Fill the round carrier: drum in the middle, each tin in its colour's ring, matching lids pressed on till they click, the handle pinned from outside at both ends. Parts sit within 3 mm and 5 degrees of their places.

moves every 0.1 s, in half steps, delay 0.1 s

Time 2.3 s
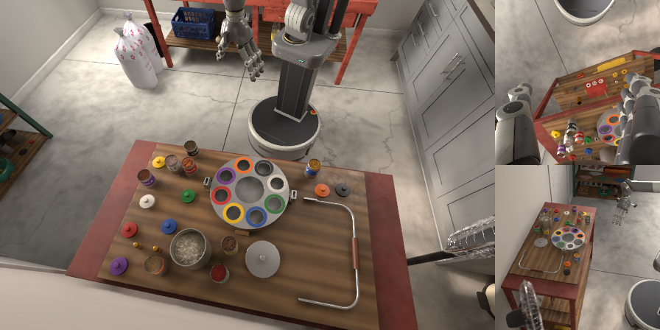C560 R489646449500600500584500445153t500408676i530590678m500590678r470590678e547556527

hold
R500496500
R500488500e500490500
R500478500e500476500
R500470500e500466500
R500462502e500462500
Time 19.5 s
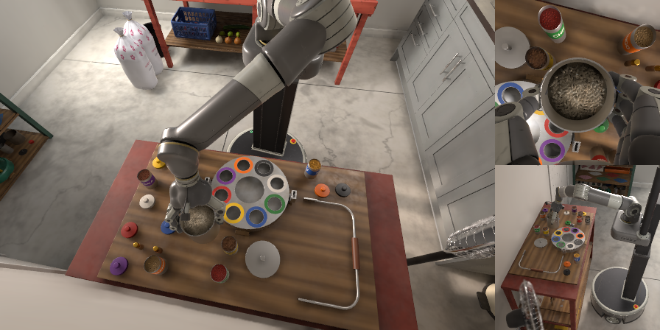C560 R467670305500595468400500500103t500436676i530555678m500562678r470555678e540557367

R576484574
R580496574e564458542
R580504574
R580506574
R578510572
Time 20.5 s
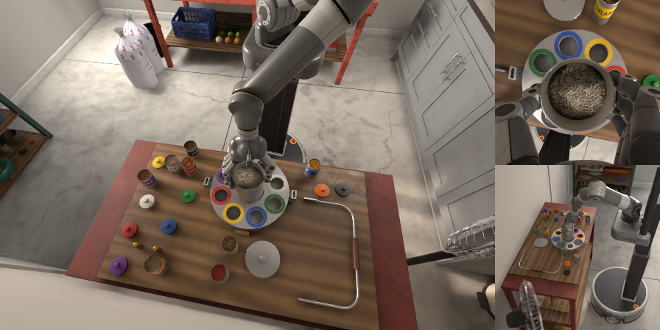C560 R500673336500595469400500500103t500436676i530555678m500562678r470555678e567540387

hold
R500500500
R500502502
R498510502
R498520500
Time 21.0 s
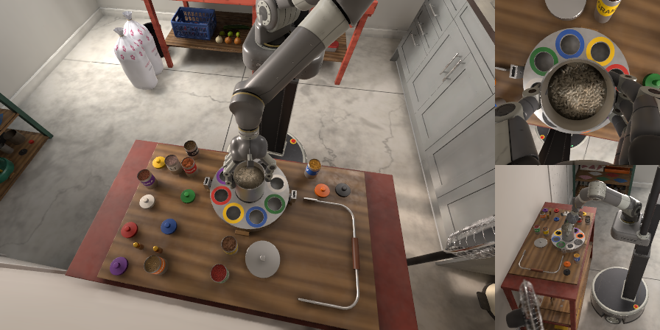C560 R500674337500595469400500500103t500436676i530555678m500562678r470555678e567541387

R500532500
R500538500
R500536500
R500528500
R500514500
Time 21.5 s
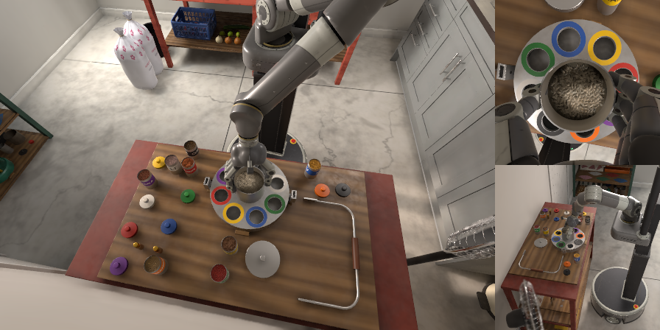C560 R500684336500595470400500500103t500436676i530555678m500562678r470555678e566548381

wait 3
Rt500516500i500492500m500489500r500491500
Rt500501500i500500501m500500501r500500501
R500500500t500499500i500501500m500501500r500501500
R500496500t500498500i500503500m500502500r500503500
R500480500t500497500i500503500m500503500r500503500
R500462500t500493500i500511500m500507500r500511500
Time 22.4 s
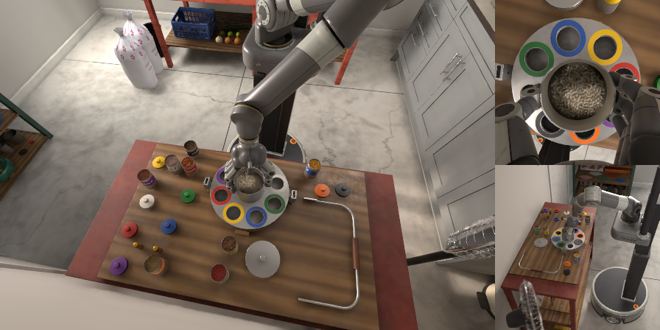C560 R500683336500595469400500500108t500433676i530558678m500565678r470558678e567547382

R500452502t500488500i500514500m500511500r500513500
R498454502t500494500m500506500
R498460494t500498500m500501500e501476522
R497470488500498500500
R495480478
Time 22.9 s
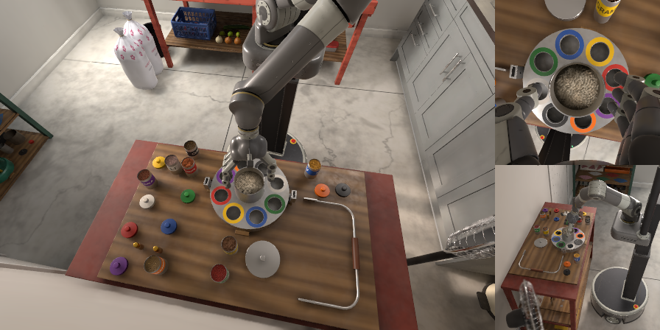C560 R500671335500595469400500499123t500426676i530571679m500572678r470571678e566539388

R493490474500498500500
R493496482
hold
hold
R500500500
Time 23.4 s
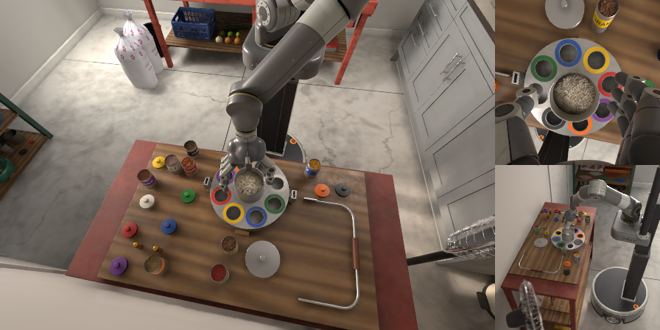C560 R499669332500595469400500498123t500426676i530571679m500572678r470571678e565539388

hold
Rt500497500i500509499m500502500r500509499
Rt500492502i500527494m500509501r500521496
Rt500488502i500540487m500515501r500536490
Rt500484500i500539483m500515500r500542482
Ri500525486r500533482
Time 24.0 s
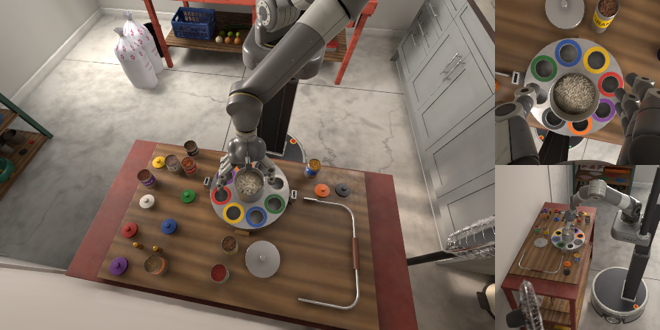C560 R499669332500595469400500498144t500417678i530603671m500584679r470599673e565539388

Rt500493498i500512492m500504499
Ri500508494
hold
R498498496t500503500m500496500r500501499
R491496478500498500500t500512500m500488500
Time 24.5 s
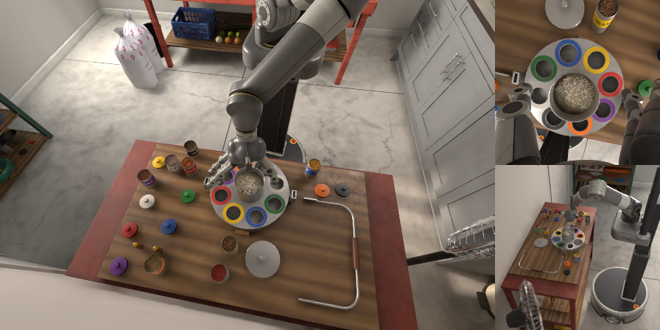C560 R499669331500595469400500498153t500408676i530625657m500590678r470624658e565539387

R483494455m500488500
R478498433500496500500t500510499m500489499
R473502419500494500500t500508499m500489499e478538459
R469506414500494500500t500507500m500488500e473544455
R469510414500494500500t500506500m500487500e467546456
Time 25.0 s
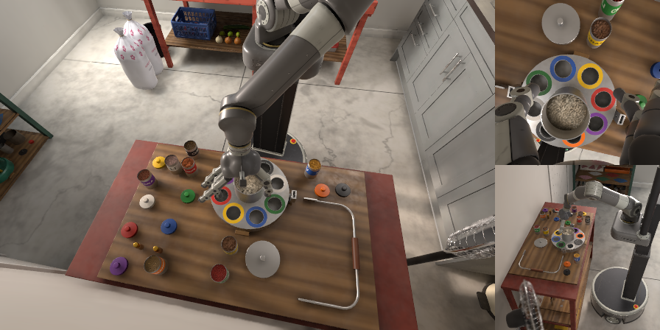C560 R493669315502595470400500495126t500423676i530625657m500572678r470624657e559547378

R471512413498494500500t500507500m500487501e466548458
R471512413498494500500t500507499m500488500e464548460
R471512413498494500500t500508499m500488500e460552460
R469514414498494500500t500508500m500488500
R471516413498494500500t500509500m500495500
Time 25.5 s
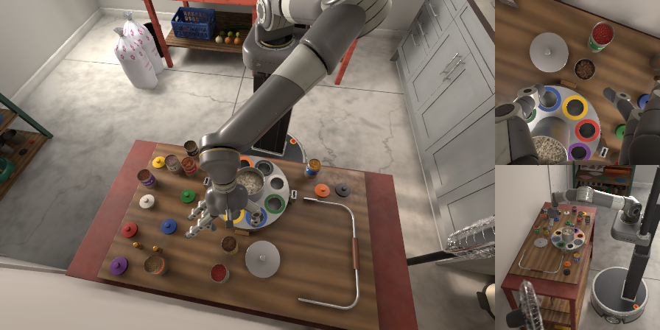C560 R485672291504595470401500489097t500433676i530625657m500553678r470624657e548562367

R471516415496494500500t500510500m500495500
R473518417496494500500t500510500m500496500
R476518421498496500500t500510500
R482516435498496500500t500510500e457558482
R487512455t500499500
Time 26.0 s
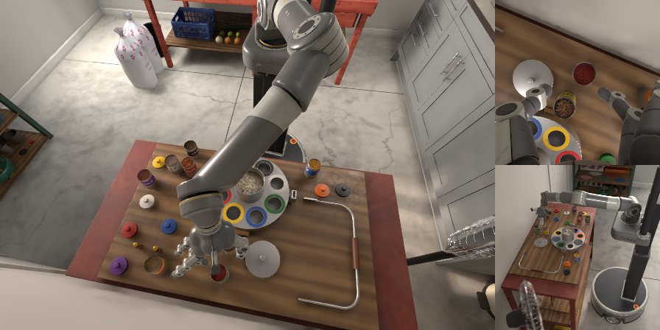C560 R478678267505596471401501483076t500447676i530625657m500546678r470624657e533579359

R495506476496498500500t500506499i500498502m500488498r500498502
Rt500503500i500499500m500499500r500501500
Rt500507500i500499501m500492499r500499501
Rt500503500i500501498m500506501r500501499
R500502500t500504500i500503497m500499500
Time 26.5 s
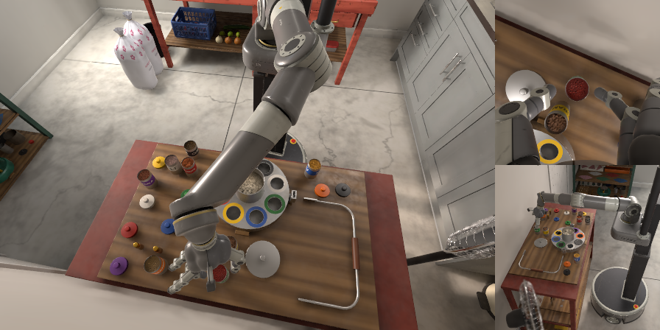C560 R477679264506595470402500482065t500452676i530622660m500539678r470623658e531581358

R498516500t500505500r500502498
R498534500t500505500m500498500
R500540500t500502500m500496500
R500534500498500500500t500509499i500501499m500486498r500499500
R500518500t500503500i500503497m500496500r500503498
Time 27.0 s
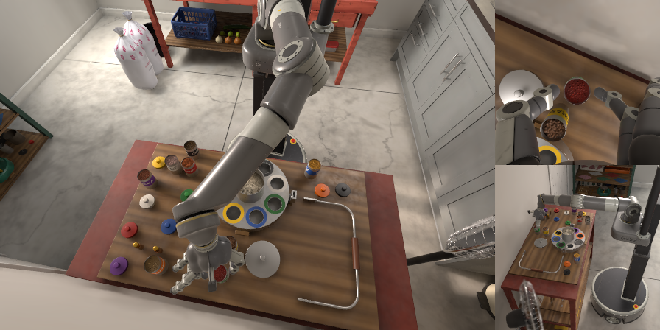C560 R477686264506595470402500482059t500456676i530621660m500538678r470622660e530585358

Rt500501500i500505496m500503500r500505496
Ri500505496m500508501r500505496
Rt500504500m500497501r500503497
Rt500512500m500489500
Rm500488500
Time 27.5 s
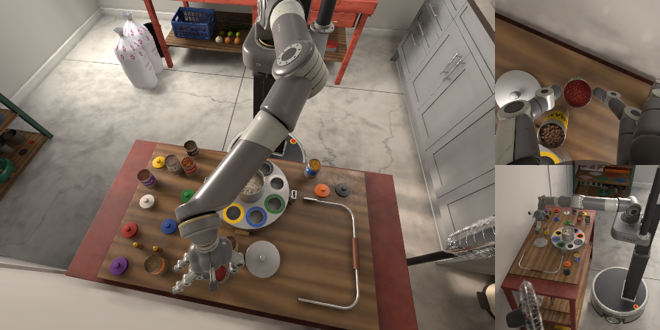C560 R477687264506595469402500482048t500463676i530623658m500534678r470622659e530586358

Rt500501500m500497499
Rt500509497i500499501m500481494r500501499
Rt500519493i500495504m500466486r500497502
R500498502t500527490i500492507m500459482r500494505
R502484502i500491507m500461483r500493505
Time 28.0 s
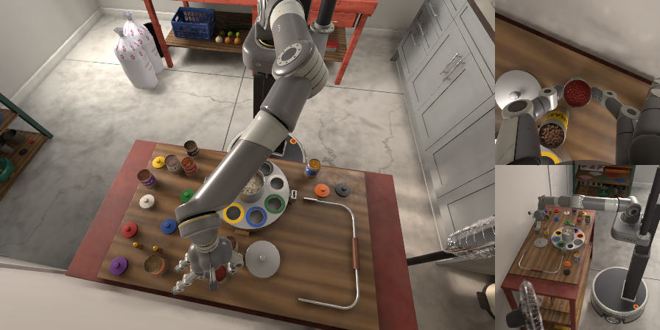C560 R477687264506595469402500482043t500465676i530620661m500531677r470617664e530585358

R508470502500498500500t500528490i500492506m500459482r500495504
R531468508500494500500t500527491i500492506r500495503
R553472517500490500500i500492505r500494504
R572474530500484500500e559454517
R579476544500480500500i500498501r500494503e565448522
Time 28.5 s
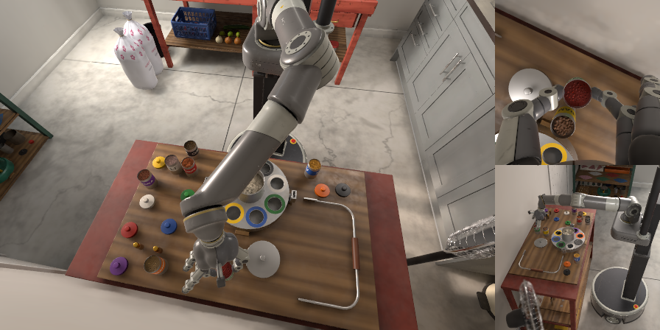C560 R485680266507595469403500476042t500466675i530607671m500531677r470608670e539576360

R575478558500480500500i500496502e560440527
R568480568502480500500i500495503r500496502e554436533
R559482579502480500500r500495503e542434536
R551484583502482500500i500496502r500494503e534436536
R545488588504482500500e528442536
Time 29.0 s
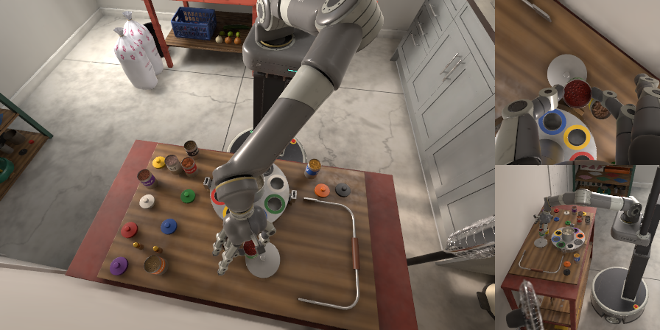C560 R504675285513594470409499458042t500466675i530601674m500531677r470601674e553557370

R545492588504480500500e522446537
R545494588504480500500i500498501r500498501e520448539
R543496588504482500500e516452537
R543502586502482500500e514458535
R539508580502482500500e510466530
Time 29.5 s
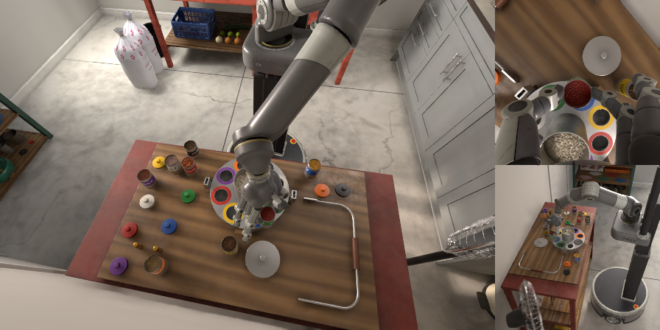C560 R518673311518595473419499441042t500466675i530598675m500531677r470596676e559543381

R530512562504486500500e505478520
R518510541504492500500e503488512
R511506521502496498500e502496506
hold
hold
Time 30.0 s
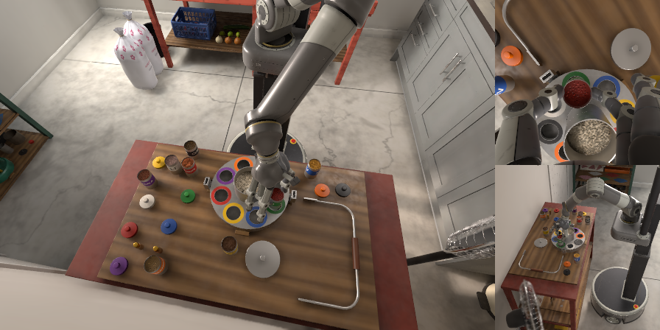C560 R523676322520595476424500435042t500466675i530598675m500531677r470596676e560539385

hold
hold
R498508500
R498520500
R500534500
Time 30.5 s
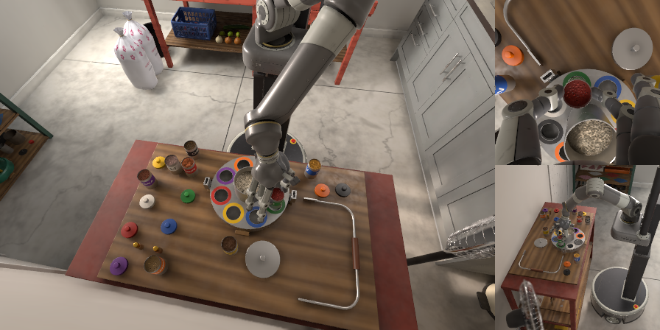C560 R523677322520595476424500436042t500466675i530598675m500531677r470596676e560541383

R500540500
R500536500
R498528500
R498514500
hold
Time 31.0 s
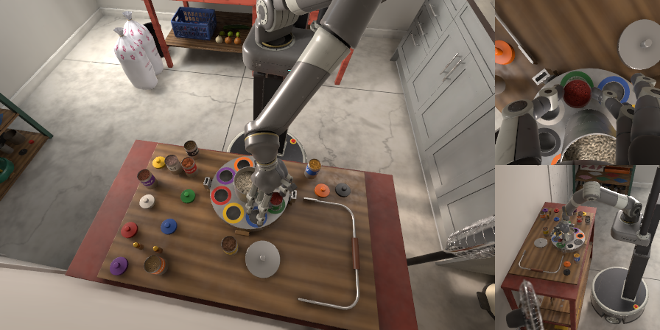C560 R523686321520595476424500435042t500466675i530598675m500531677r470596676e559546379

R500500500
hold
Rt500521494i500499500m500468489
Rt500507498m500489497
R500498500t500499500i500501500m500501500
Rt500498500i500501500m500502500
R500494500t500499500m500499500
R500474500t500499500m500501500
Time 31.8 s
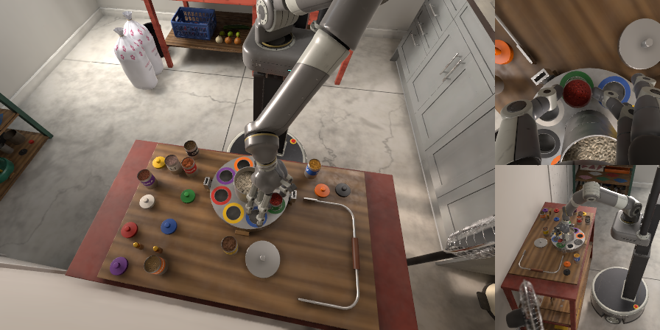C560 R523686321520595476424500436048t500463675i530598675m500534678r470596676e559546379

R502456502t500494500i500505497m500506500r500505497
R511452509500502502500t500487500i500514492m500513500r500516491
R523458519502506502500t500490500i500516490m500510500r500522486e528468540
R548464535504514502500i500514491r500518488e547468553
R569472552506520504500r500514489e558466571
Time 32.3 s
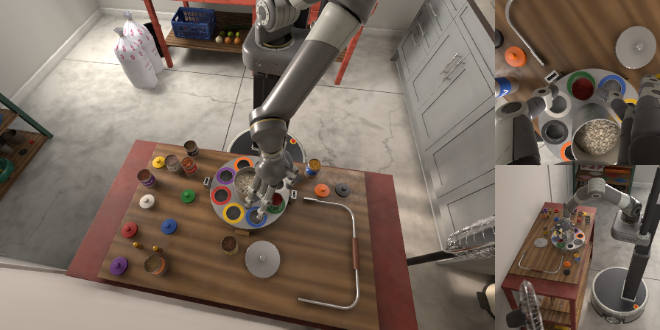C560 R530673327517596476419500442068t500453675i530613667m500544678r470616663e565536390

R580482562506522504500i500507495r500509493e563470579
R580492568506524504500r500506495e563478581
R580504570506524504500i500505496e563486579
R578514570504524502500i500507494r500501499e560496573
R574522570504522502500r500501499e556504567
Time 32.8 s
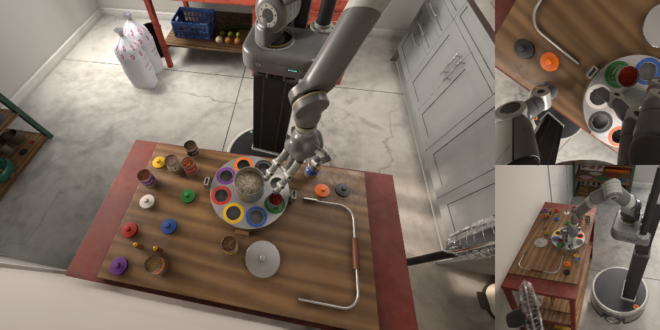C560 R550673344510597478408500460069t500453675i530621661m500545678r470624657e582531412

R568528566506522502500e550512561
R553526551504518502500e539514546
R536520534504512500500i500501499e528512528
R517512517e515506511
R504504506e504502504
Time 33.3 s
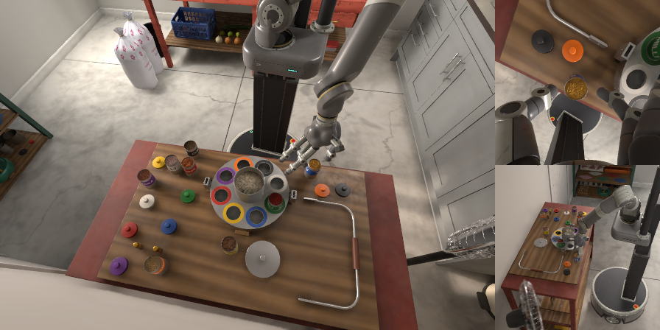C560 R563679357505598480403500474069t500453675i530624658m500545678r470624657e592534423

Re498498500
hold
R500502500t500504500m500496500
R498518500t500505500m500495500
R498534500
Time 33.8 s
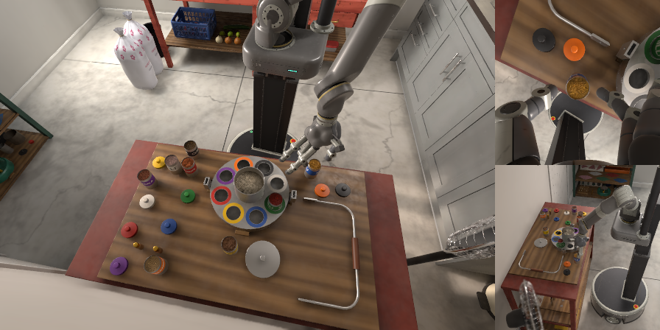C560 R563680357506598480404500474064t500455675i530623658m500542678r470624657e592535422

R498538498t500504500i500501499m500495499r500499501
R498532500t500511499i500498502m500484497r500496504
R498518502t500503500i500501499m500495500r500500501
R498506502498500500500t500499500i500503497m500504501r500501499
Rt500496501i500503497m500509502
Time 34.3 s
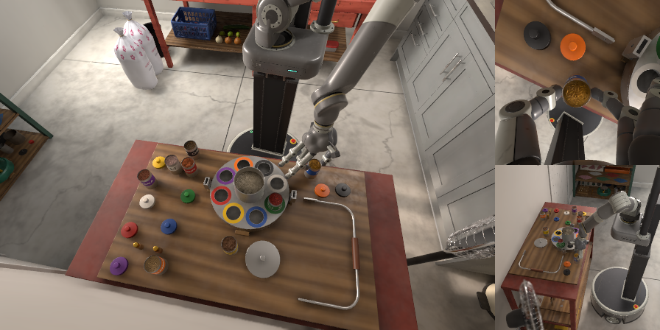C560 R562687357506598480404500474050t500461675i530622659m500534677r470624658e595541418

Rt500503501m500498501
Rt500511500m500489500
Rt500512500m500488500
Rt500504499i500503497m500494498r500504496
Rt500512496i500499500m500478492r500501499
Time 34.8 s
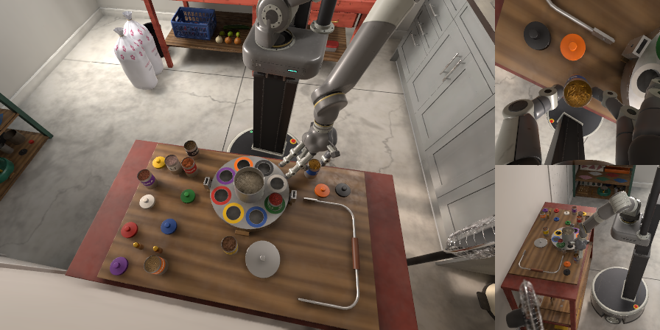C560 R562687357506598479404500474045t500465676i530621660m500533679r470620661e595541418

Rt500522492i500496503m500463484r500497502
R500496498t500526490i500494505m500461483r500494505
R496480496t500528490i500495504m500459483r500494505
R490464493i500496503r500496503
R471452476500502500500i500496503r500496502
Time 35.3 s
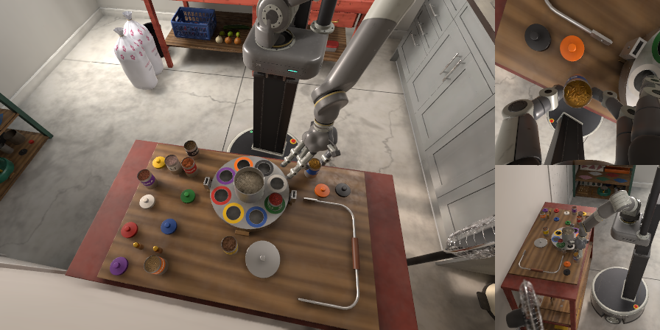C560 R561683356506598479404500474042t500466675i530612667m500531677r470612668e593537419

R449446457500504500500r500497502
R435446444500504500500e462478474
R429448440500506500500i500498501r500495503
R426448438500506500500r500496502
R424452436500506500500
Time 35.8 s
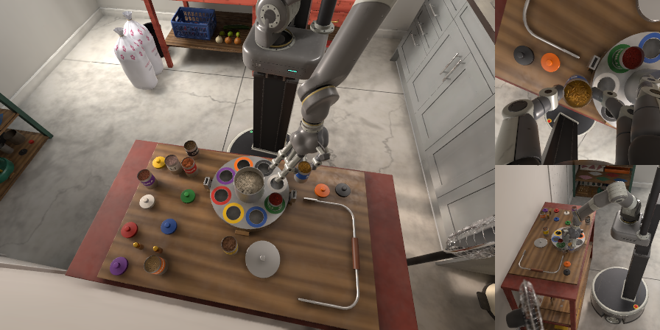C560 R542667339505598479402500479042t500466675i530607670m500531677r470605672e582531412

R422458434500506502500i500497502r500497502
R422464434500506502500i500496502r500495503
R422472434498506500500e469516446
R420482432498506500500r500498501e467524440
R420498434498506500500i500496502r500499500e464532436
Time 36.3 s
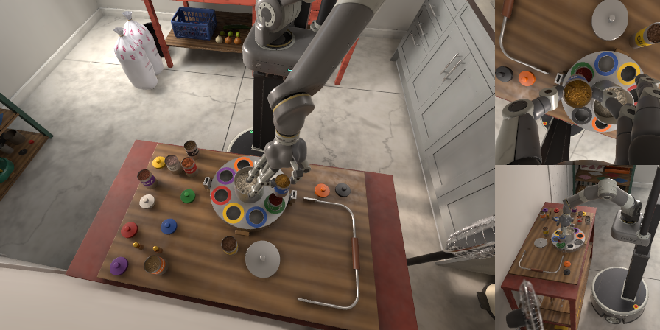C560 R520660321503598479401500484042t500466675i530603673m500531677r470600674e572534397

R427518442500508500500
R441544453500508500500i500495502r500499500
R456564462500506502500r500497501
R473562476498506502500i500497501
R485548487498504500500i500496501r500496501
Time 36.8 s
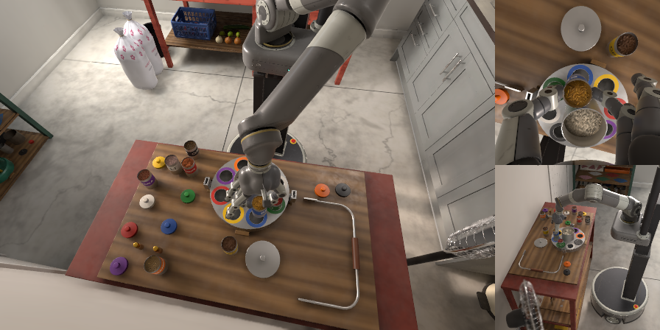C560 R507672310502598480400500490042t500466675i530597675m500531677r470597675e564548380

R494524496498502500500
hold
hold
R500498500
hold
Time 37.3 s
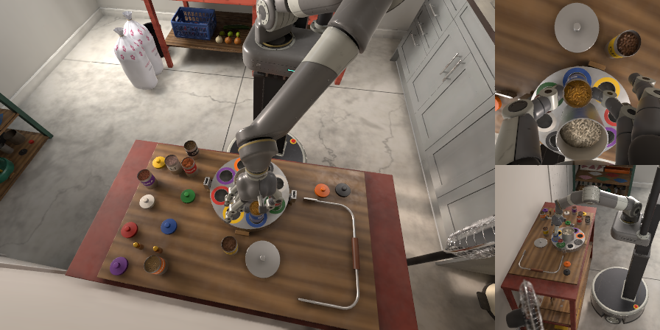C560 R506675310502598479400500491042t500466675i530594676m500531677r470595676e564550379

hold
R500498500
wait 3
R500510500
R500522500
R498534500
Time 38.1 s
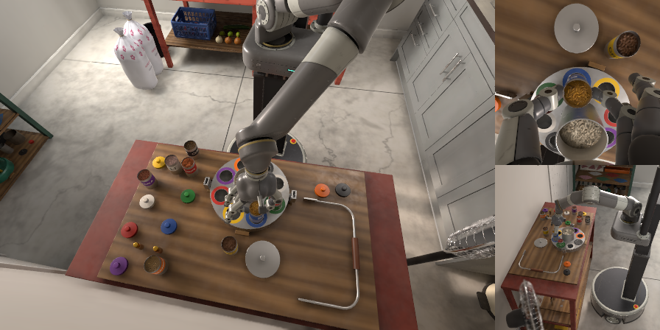C560 R506677309502598479400500491042t500466675i530594676m500531677r470595676e563551378

R500540500
R500536500e501526486
R500528500e501522490
R500516502e500512494
hold
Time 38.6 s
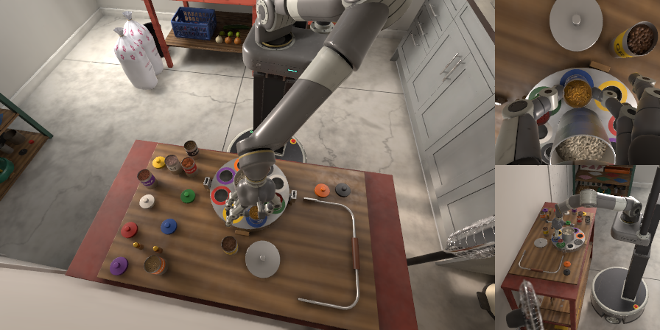C560 R506686309502598479400500491042t500466675i530594676m500531677r470595676e563557374

hold
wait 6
Rt500514496m500478493
R502498502t500501500m500499500
R502496500t500498500m500501500
R500492500t500497500m500502500
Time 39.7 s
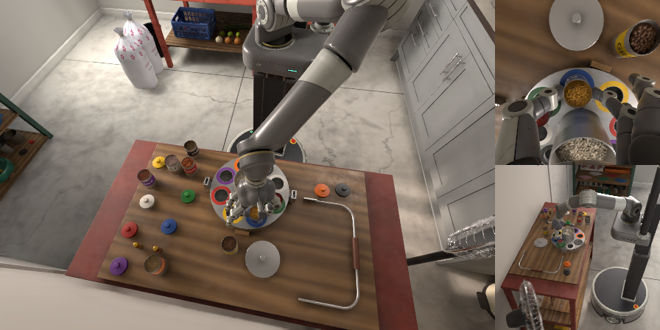C560 R506686310502598479400500491045t500465675i530594676m500533678r470595676e563557375

R498478500t500496500m500502500
R498460500t500500499i500502499m500500499r500502499
R496454496t500491500i500512494m500508500r500512494
R489458489i500517491m500510500r500520489
R472468472t500491501i500521488
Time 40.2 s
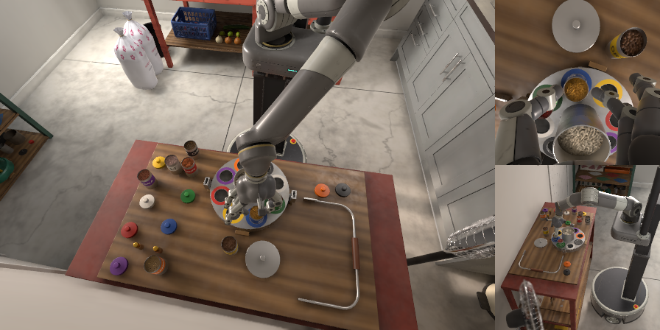C560 R506677309502598479400500491055t500460675i530600673m500538678r470601673e563551377

R455480456i500515491r500514490
R443492441i500512492r500512491e458534464
R438502433i500508493e449546457
R440512433i500506495r500506495e444550457
R446518439e446550463
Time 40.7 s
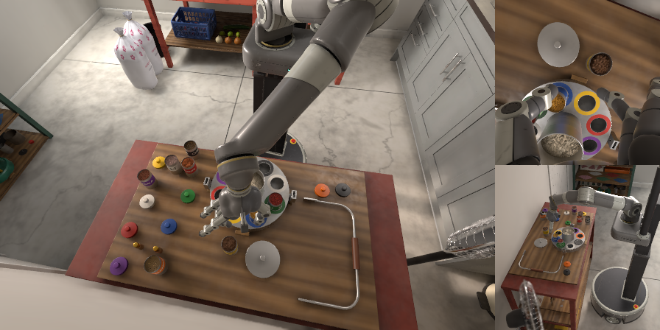C560 R490675292502598480400500491068t500453676i530623659m500544678r470623658e551561368

R459520452
R474518467r500501499
R489510483
hold
hold
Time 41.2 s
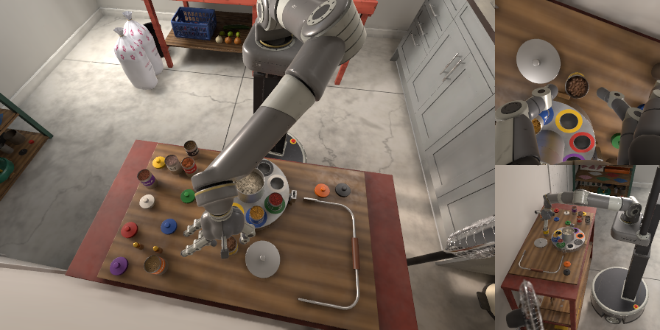C560 R484679284502598480400500491068t500453676i530625657m500544678r470624657e543568363

hold
R498518500t500504500m500496501
R498536500m500495500r500500501
R500542500t500513498i500497503m500481497r500496503
R500534500t500502500i500499500m500497500r500500501
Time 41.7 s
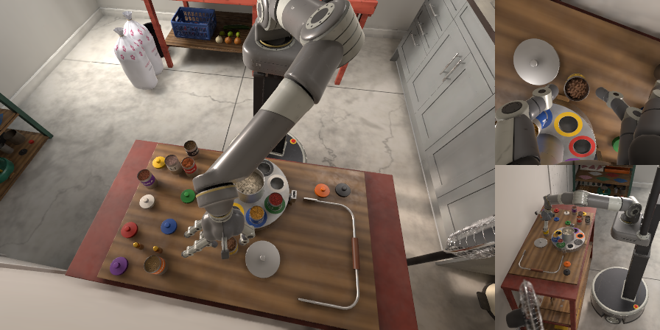C560 R484685284502598479400500491058t500457676i530624657m500538677r470624658e543571362

R500518500t500512498i500498502m500484497r500496503
Rt500498501i500502498m500508502r500503498
Rm500507501
Rt500503500m500496500r500502498
Rt500516497i500498501m500475494r500497503
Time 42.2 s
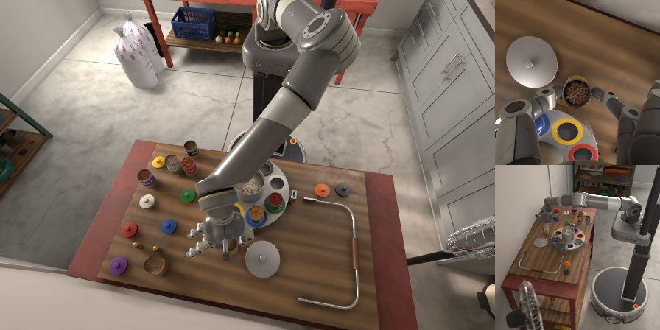C560 R484687284502598479400500491055t500460676i530622659m500538678r470625657e542572362

Rt500526493i500496504m500460486r500493506
Rt500504499i500503497m500496499r500501499
Rt500514496i500503497m500481494r500498501
Rt500524492i500498501m500466487r500496503
R498496500t500528491i500492506m500460483r500492506
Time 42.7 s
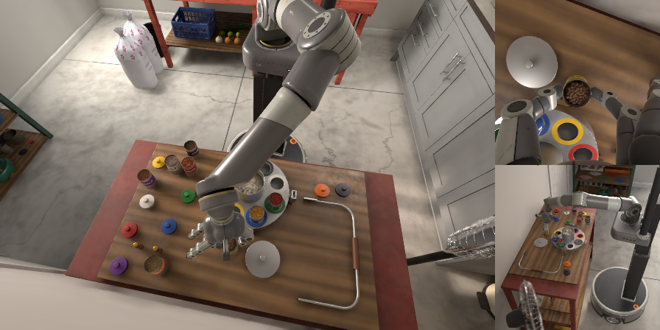C560 R484687284502598479400500491045t500464675i530621660m500532677r470621660e542572362

R498482502t500528491m500459483r500492506
R500462508i500492506r500492506
R503450524i500492505r500492505e515460515
R502444544i500492505r500492505e521446523
R502454564i500492505r500492505e522442527
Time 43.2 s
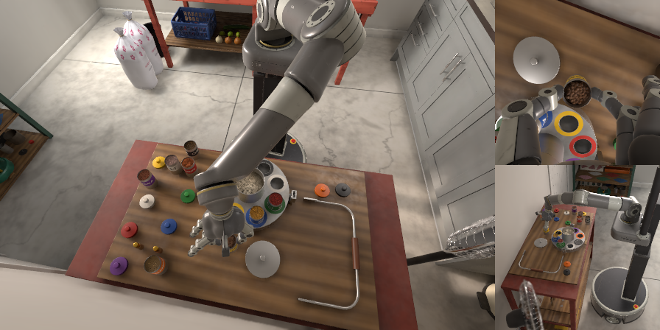C560 R484679288502598479400500491043t500465675i530609669m500531677r470609669e545563365

R504470578i500492505r500492505e522444529
R507488582i500492505r500492504e518452527
R506502580e513460523
R506510564r500496502e509476516
R502508544i500499500r500496502
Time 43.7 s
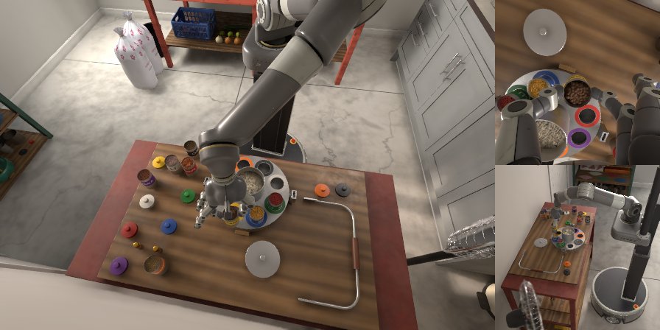C560 R485674309502598478400500491043t500465675i530599675m500531677r470598675e550551373

R501506522
hold
Ri500498501r500499500
hold
R500500500
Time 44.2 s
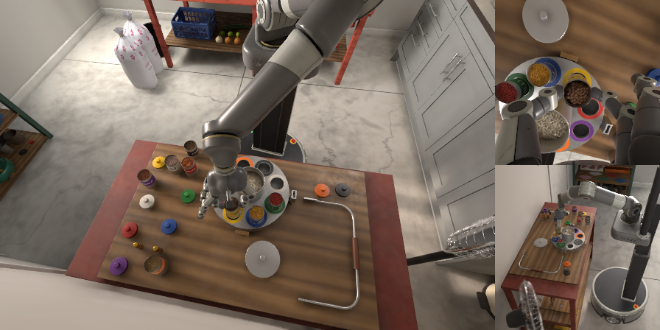C560 R486675313502598479400500491043t500465675i530597675m500531677r470594677e550550373

R500508500
R500520500
R500534500
R500540500
R498536500
